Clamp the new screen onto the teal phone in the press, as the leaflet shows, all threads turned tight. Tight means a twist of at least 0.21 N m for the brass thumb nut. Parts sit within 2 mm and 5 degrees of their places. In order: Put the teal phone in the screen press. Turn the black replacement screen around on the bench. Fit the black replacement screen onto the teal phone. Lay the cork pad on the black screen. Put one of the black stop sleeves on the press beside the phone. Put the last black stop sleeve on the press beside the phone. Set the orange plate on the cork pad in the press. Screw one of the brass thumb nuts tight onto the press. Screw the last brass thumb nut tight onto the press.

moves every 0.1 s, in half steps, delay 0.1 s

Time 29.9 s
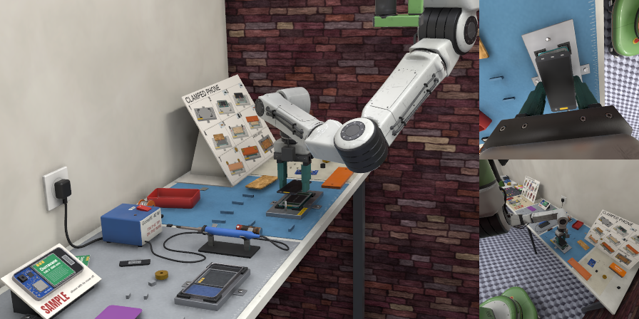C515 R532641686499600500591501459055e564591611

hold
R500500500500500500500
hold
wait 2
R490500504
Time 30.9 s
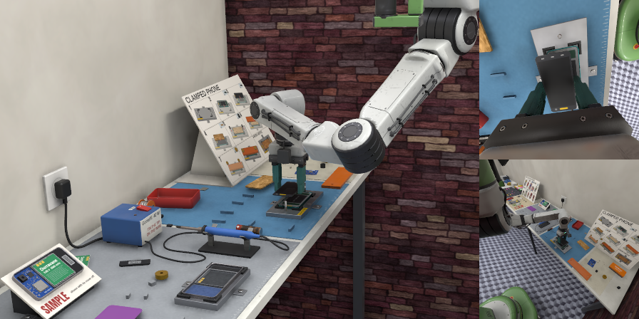C515 R526642688500600500593500462055e562592614

R398508543500506500500e439468559
R398512543e445470566
R407520537502504501500e456478564
R436528525501504503500
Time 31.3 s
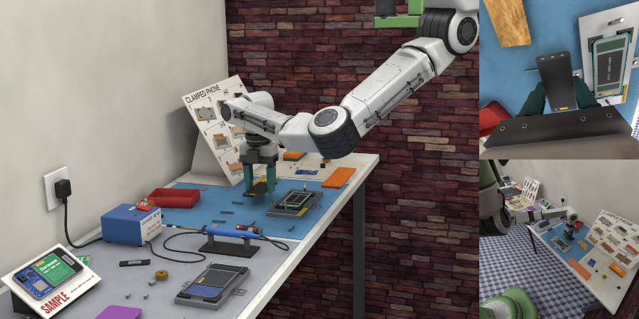C515 R506644696501600500591499459055e550586626

R467532512
R490526504
R497518501500500500510
hold
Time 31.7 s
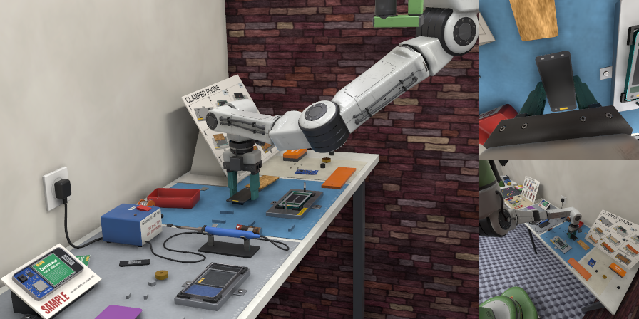C515 R497650700500600500591500457055e547586634

hold
hold
hold
hold
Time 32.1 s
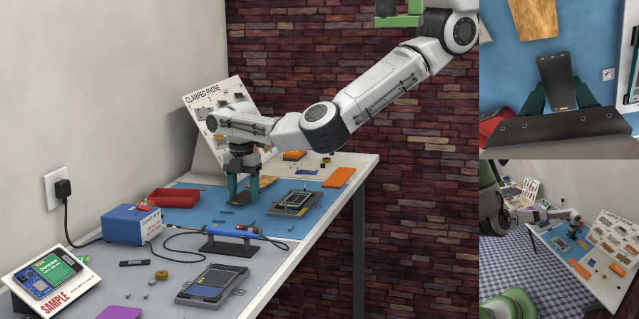C515 R497651700500600500590500457059e547586634

hold
hold
R500494500
R500490500
R499490502
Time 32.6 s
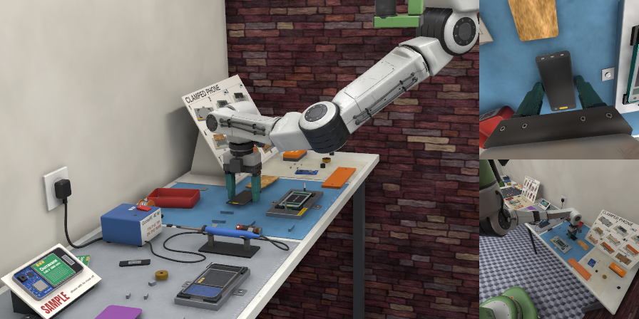C515 R497650700500600500590500457065e547586634

hold
R500498500
hold
hold
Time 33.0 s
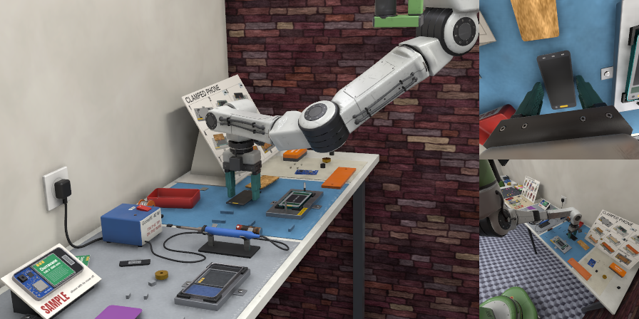C515 R497649700500600500590500457065e546586634

R500500500
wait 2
R500500500501500503497
hold
R502500501500500500500
hold
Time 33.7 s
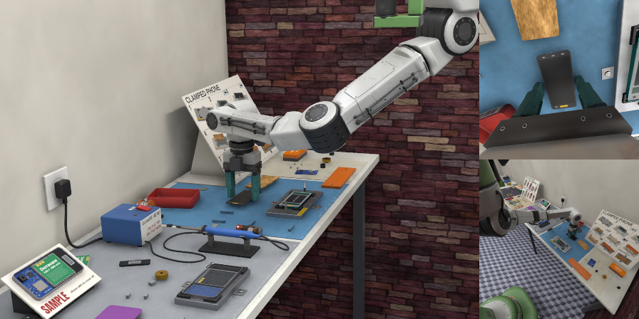C515 R497650700499600500590501457065e547586633

R500498500500500500497
hold
R500498500500500500497
hold
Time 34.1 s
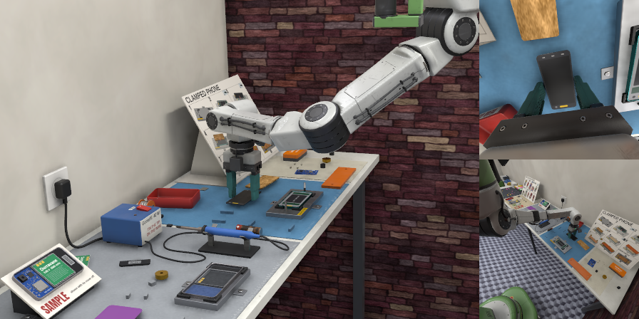C515 R497649700499600500590501457058e547586633

R500500500500500500497
hold
R500500500500500500497
hold
R500500500500500500497
hold
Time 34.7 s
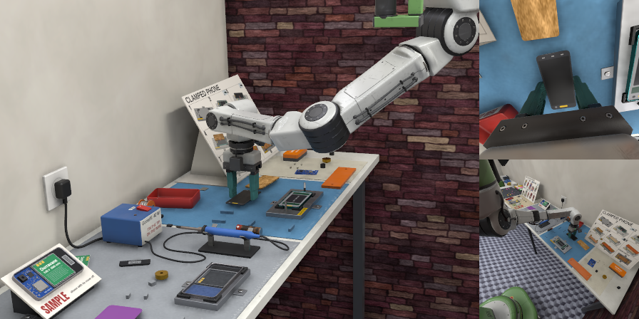C515 R497649700500600500590500457055e547586634

hold
R500488500
R504476500
R518460492
R539454484500498500500e508492464
R564464475500496500500e523504449
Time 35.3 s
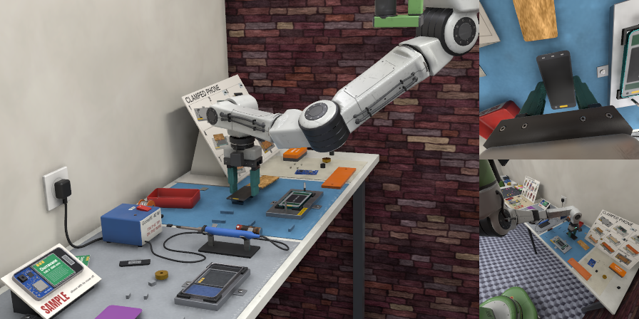C515 R498645700500600500590500457054e547585632

R585480466500496500500e540518441
R596492461501496498500e553528440
R596496461501494498500e555528445
R590500466e552526452
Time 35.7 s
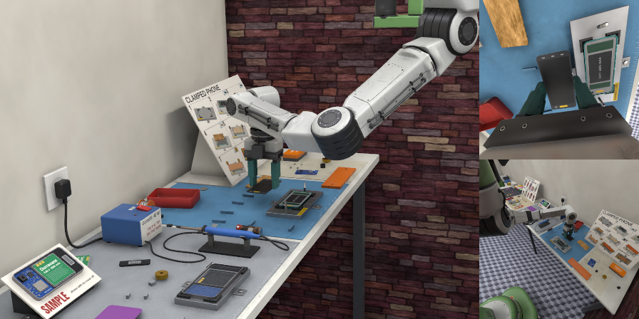C515 R512640694499600500591501459054e554588620

R579502470498496499500e547520459
R557500478e530506469
R536500487e514496477
R516500492e503494488
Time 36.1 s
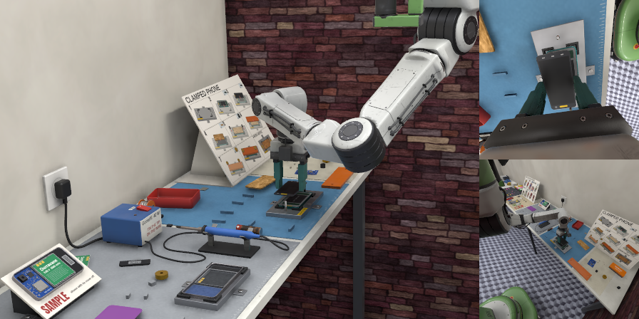C515 R530640687499600500593501463054e563592611

Re500498496
hold
hold
hold
R500510500
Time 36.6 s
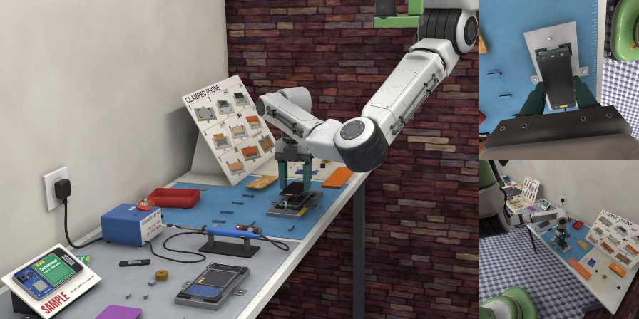C515 R532640686499600500593501463054e564591610

R500522500501498498500
R500528500
R500524500500500500500
R500518500
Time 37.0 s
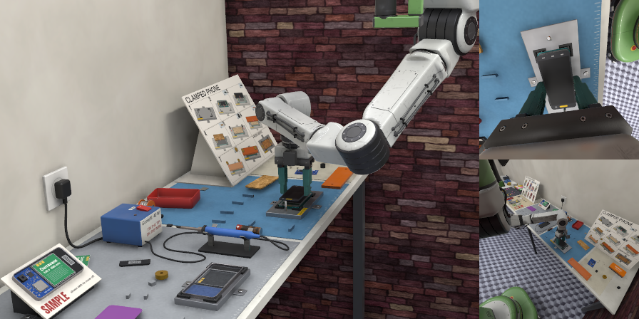C515 R532644686500600500593500463054e565593610

R500512500
R500506500
hold
hold
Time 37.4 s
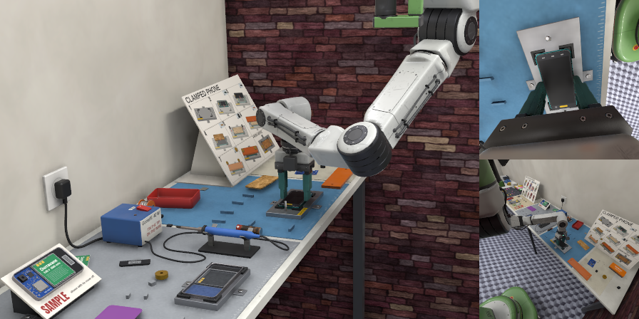C515 R532646686500600500593500463054e566594610

R500500500500500500511
hold
hold
hold
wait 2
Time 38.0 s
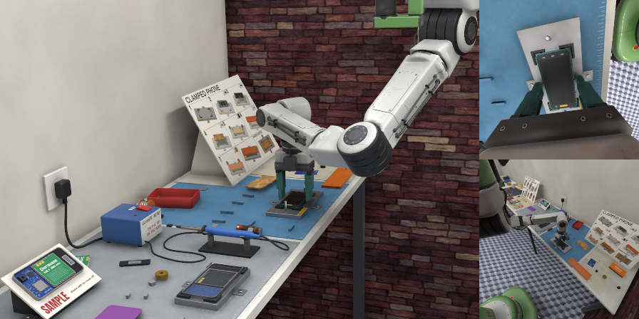C515 R532647686500600500593500463066e566594610

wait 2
R499488502500500500507
R498474506e486486503
R489460526500502500500e466480519
R478454549500504500500e451478540
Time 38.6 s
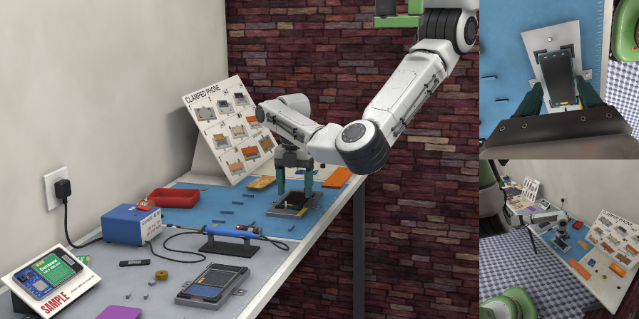C515 R531643687500600500593500463067e565593611

R467464575500506500500e438482566
R459478589500506500500e436482582
R455492598500506500500e441484590
R455496600500506500500e447480593
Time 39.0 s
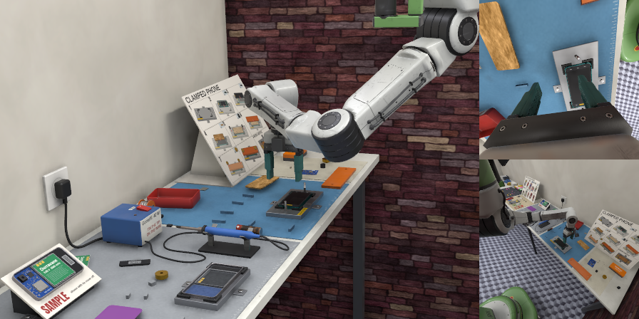C515 R524637703500600500591500459072e553588623

R455500600500508500500e454480596
R455502598501508503500e461478594
R458508591501506503500e470480589
R464514578502506501500e478482580
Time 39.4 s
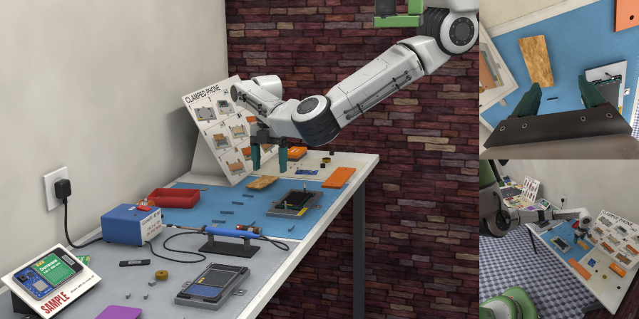C515 R515637723501600500589499455072e543584643

R474518554
R484518528501502503500
R494512508
R497506501
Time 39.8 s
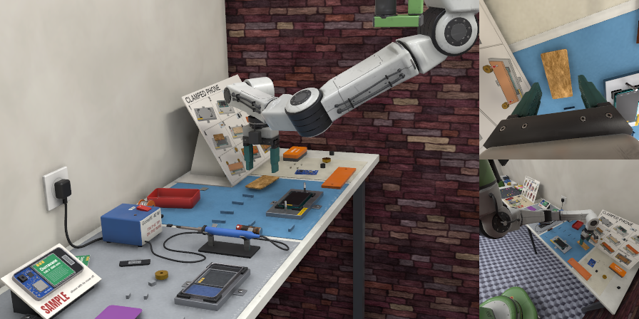C515 R510640733500600500588500453072e540582656

hold
hold
hold
R501506498
R501516498
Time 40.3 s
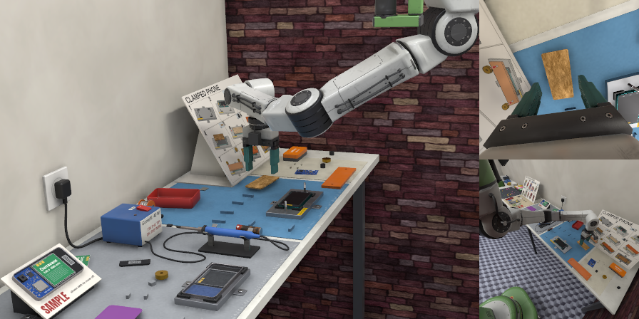C515 R510641733500600500588500453072e540582656

R501530498
R500536500500502500500
R500532500
R500522500
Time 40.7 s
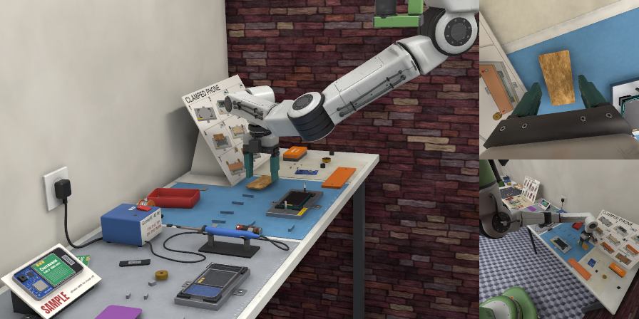C515 R510647733500600500588500452072e542584656

hold
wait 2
R500500500500500500497
hold
hold
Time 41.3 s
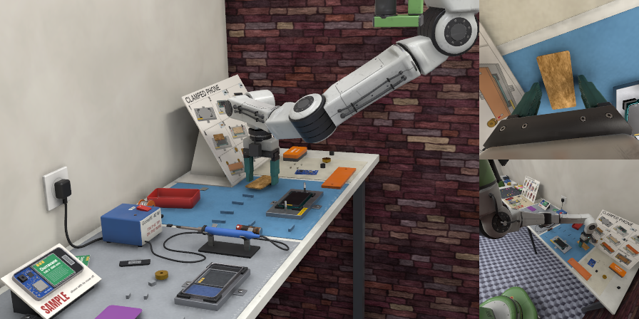C515 R510649733500600500588500452072e542586656

hold
R500498500500500500497
hold
R500498500500500500497
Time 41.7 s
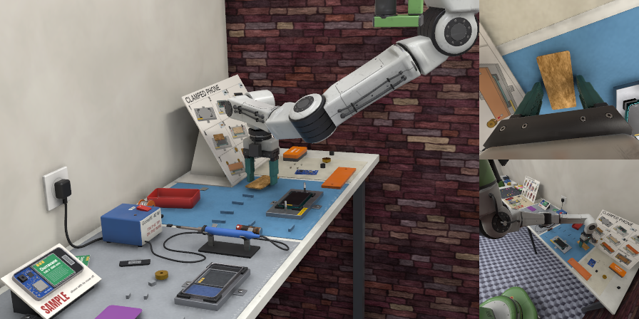C515 R510649733500600500588500452066e542586656

hold
R500500500500500500497
hold
R502500501500500500497
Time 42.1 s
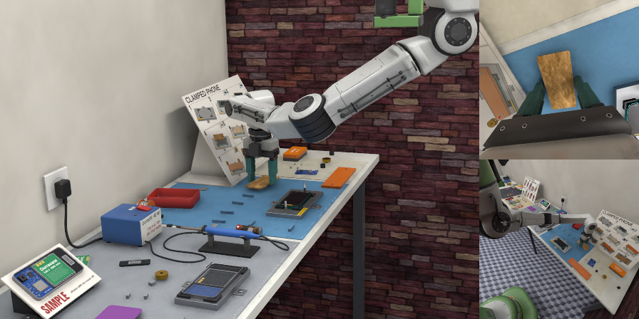C515 R510649733500600500588500452060e542586657

hold
R500498500500500500497
hold
R500498500500500500497
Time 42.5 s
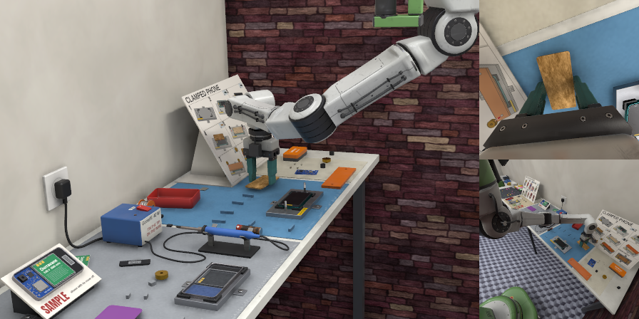C515 R510649733500600500588500452054e542586657

hold
R501500498500500500497
hold
R500500500500500500497
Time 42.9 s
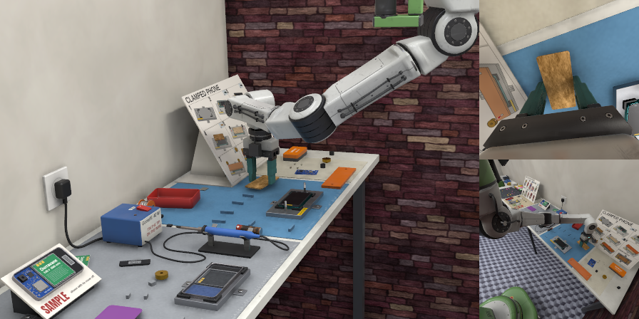C515 R510649733500600500588500452053e542586657

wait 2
R500488500
R503472497
R509450484500498500500
R517440464500496500500e494484456
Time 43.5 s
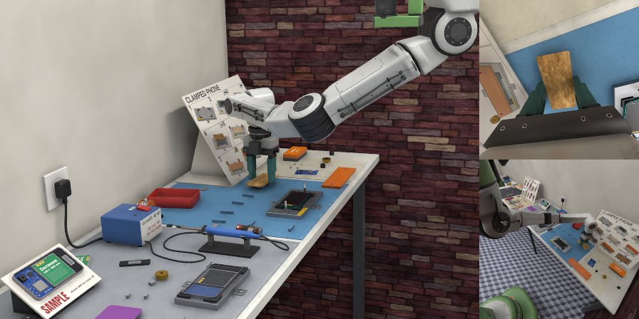C515 R510647733500600500588500452053e542585656

R529450434500494500500e504494428
R541470411500494500500e520510409
R547488401501494498500e537522400
R549496397499492497500e545522402
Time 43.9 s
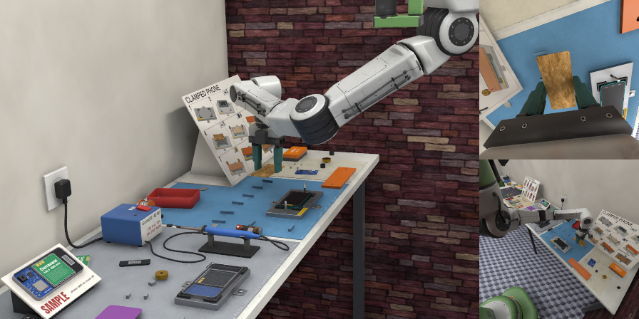C515 R516637720499600500589501455053e543584642

R549500397498492499500e552522405
R548502399498492499500e558520407
R546506404499492497500e557512413
R540510417501494498500e545488417
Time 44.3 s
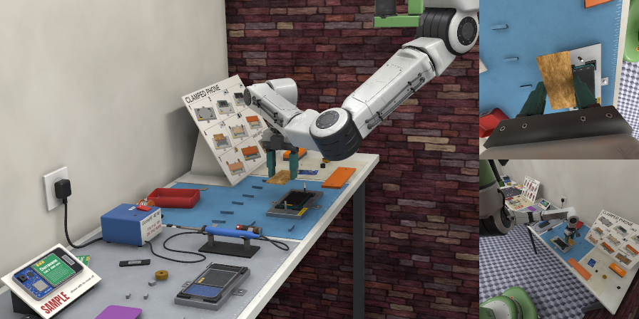C515 R526637699499600500592501460053e554589622

R529512440500496500500e530482439
R517514464e520492467
R508512486e509500489
Re503500499
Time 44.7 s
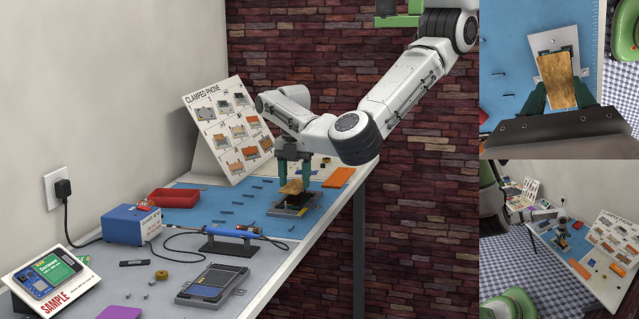C515 R532639687499600501593501463053e561587609

hold
hold
hold
R498510499
R498520499498500499500
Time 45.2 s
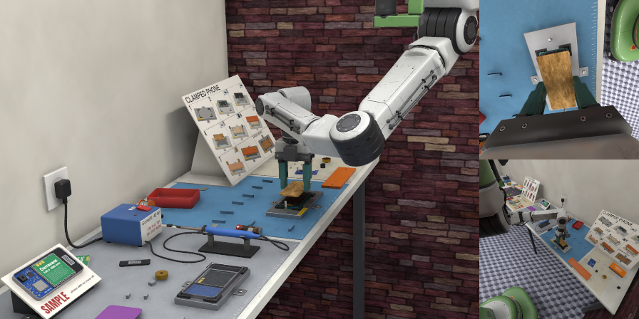C515 R532640686500600500593500463053e562587609

R499526497
R500524500
R500518500
R502512501
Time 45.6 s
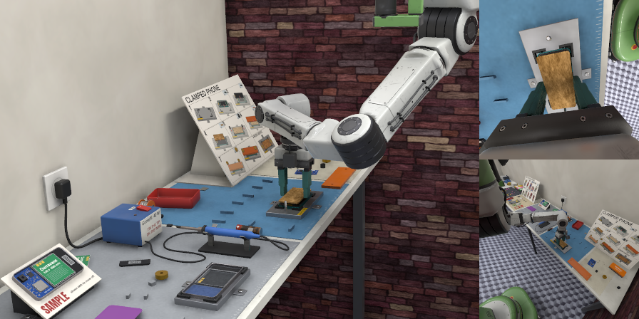C515 R532645686500600499593500463053e563589609

R500506500
R500502500
hold
hold
R500500500500500500512
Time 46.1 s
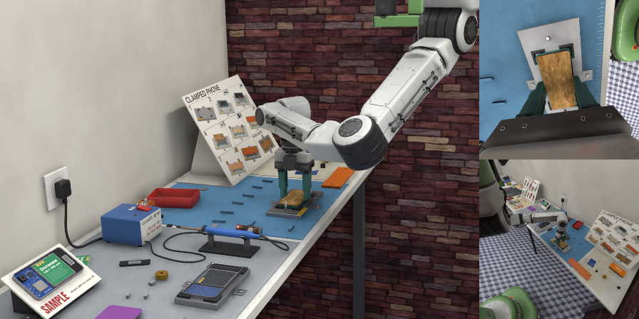C515 R532646686500600500593500463053e563590610

hold
hold
hold
hold
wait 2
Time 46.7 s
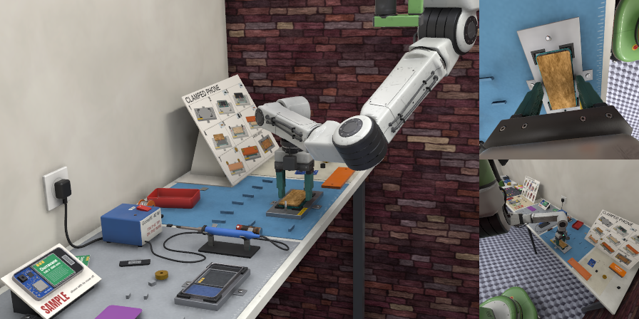C515 R532646686500600500593500463065e563590609

hold
R502486501500500500469
R501470503
R504446512500502500500e477478504
R508428527500506500500e463472515
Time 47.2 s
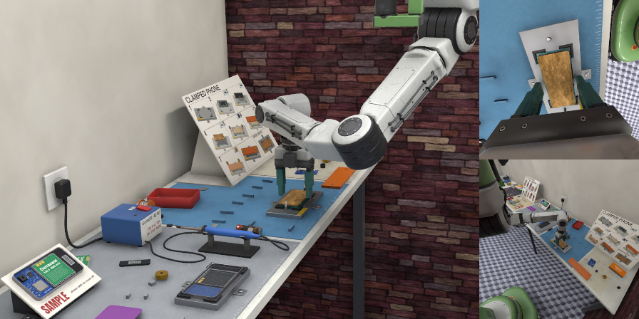C515 R532643686500600500593500463065e563589609

R518428555500514500500e442458535
R526444580500520500500e429452557
R531468599500522500500e431466578
R532486606500524500500e446490595
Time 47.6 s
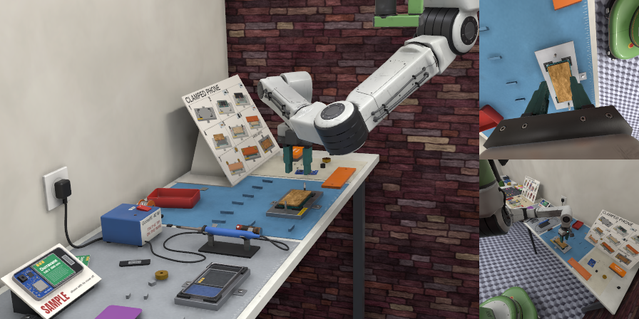C515 R535630696500600500589500455038e552581616

R533496609500526500500e456500601
R533500609500526500500e464500604
R533500609502526501500e469496606
R535500610503526499500e477494608
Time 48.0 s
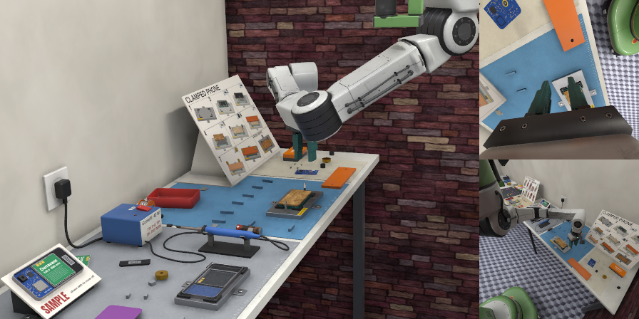C515 R542628719500600499580500440034e542579637

R535500610503526499500e484492608
R533500609500524500500e489490610
R534500607500524500500e496488609
R533500609502526501500e503486607
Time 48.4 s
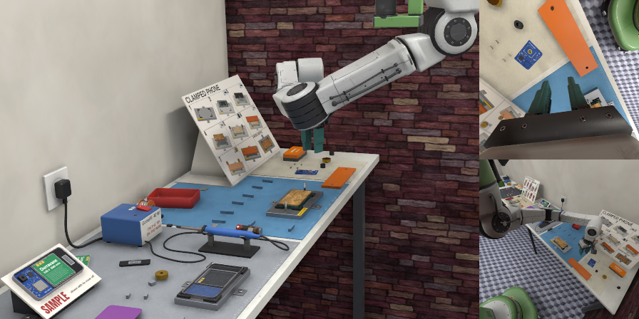C515 R549628741500600500567499426034e538578660

R531506608502526501500e511486606
R531518604502524501500e519490601
R526538584502520501500
R518556561502514501500
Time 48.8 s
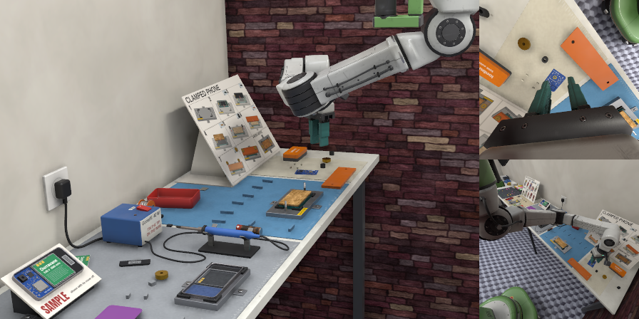C515 R556630764501600500553499415034e540575683

R510554532502508501500
R504538512
R499518502
R500508500500500500500
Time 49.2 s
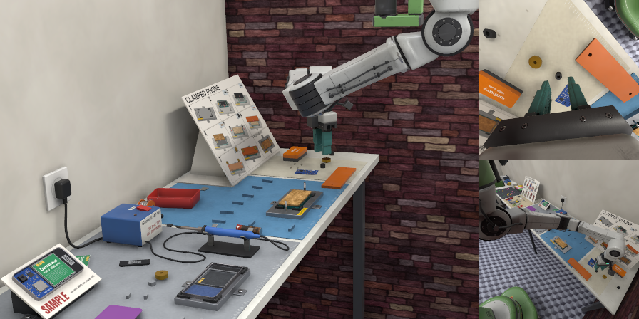C515 R558640772500600500547500412034e544578691

R500500500
hold
hold
R500506500
R500518500
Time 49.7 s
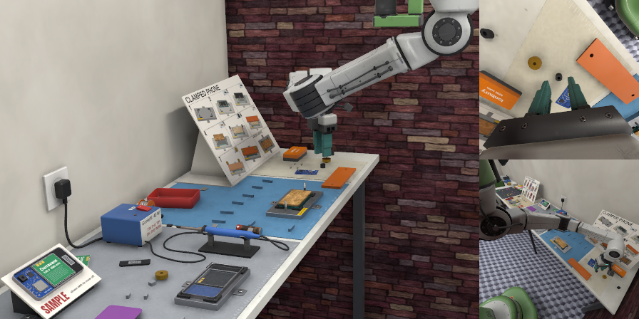C515 R558641772500600500547500411034e545578691

R502532501
R502538501
R502534501e506508502
R500522500
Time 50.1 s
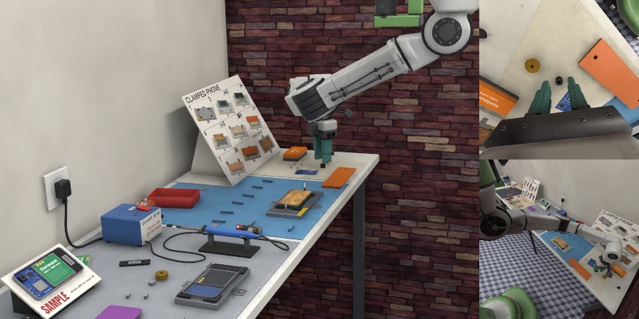C515 R558645773500600500547500412034e546581691

R498510499
hold
hold
R502498501500500500466
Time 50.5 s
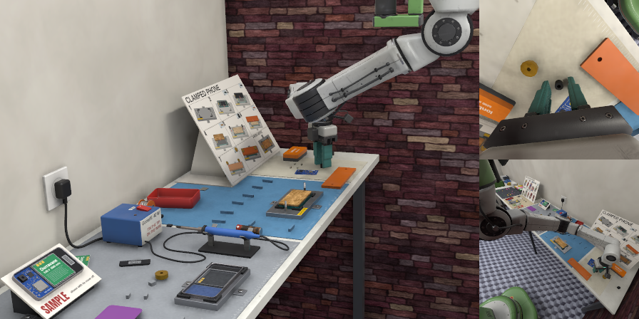C515 R559650773500600500547500412034e547582691

hold
hold
hold
hold
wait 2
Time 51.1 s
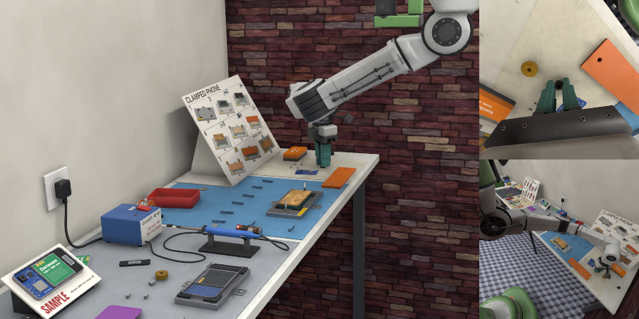C515 R559650773500600500547500412016e547582691

hold
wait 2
R500488500
R500472500
R498446495
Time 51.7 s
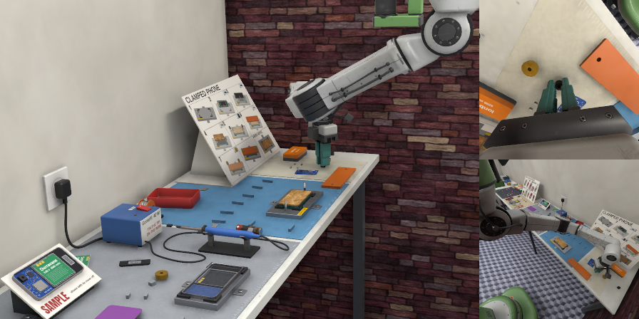C515 R559648773500600500547500412015e546581691

R496426488500498500500
R491414470500490500500e472468473
R486418449500484500500e469470455
R478440422498476499500e471486428
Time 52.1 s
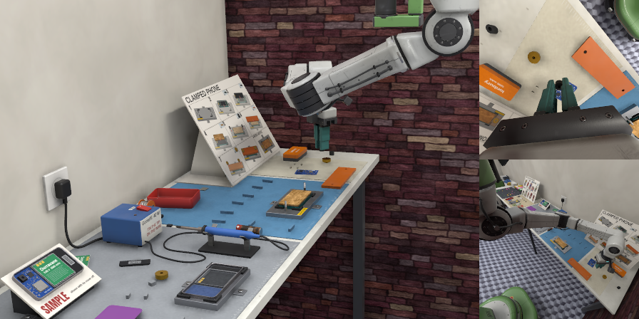C515 R557633768500600501551501414015e543576688

R474466405498472499500e479504409
R472488395498470499500e487514400
R472498394498468499500e496518394
R471500393498468499500e503518393
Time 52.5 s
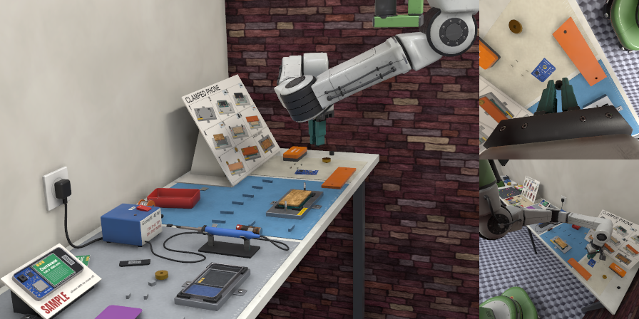C515 R552626749500600500566500425015e538576670

R471500393500468500500e510516392
R472500394500468500500e516514392
R472502395498468499500e522512394
R470506395498470499500e529512397
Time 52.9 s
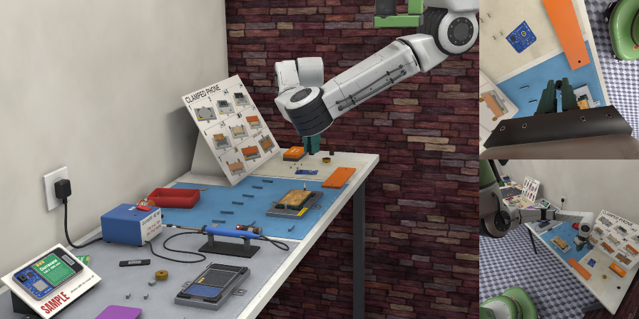C515 R546627727500600501582501443015e540579647

R472516400498470499500e537514400
R477532415500474500500e540518417
R483548437500480500500
R491546464
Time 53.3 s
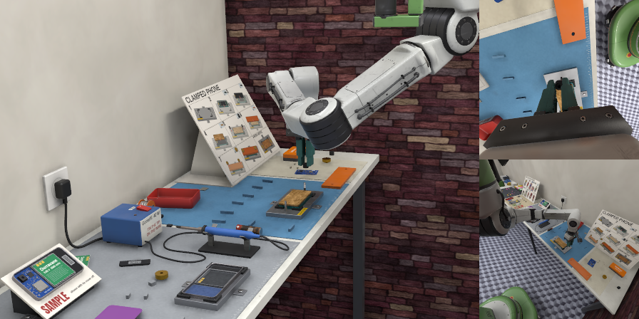C515 R540631708500600501592500460015e547582627

R497534486499496502500
R499518497
hold
hold
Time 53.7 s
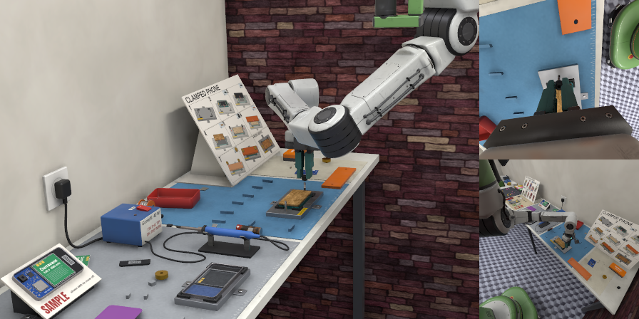C515 R539638704499600500593501463015e551586623

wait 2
R502502501
R501506503
R501510503499500497500
R501512503
R500512500
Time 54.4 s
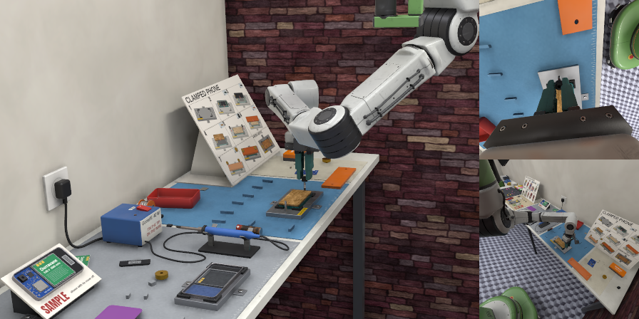C515 R539639705500600500593500463015e551587623

R500512500
R500510500
R500510500
R500510500
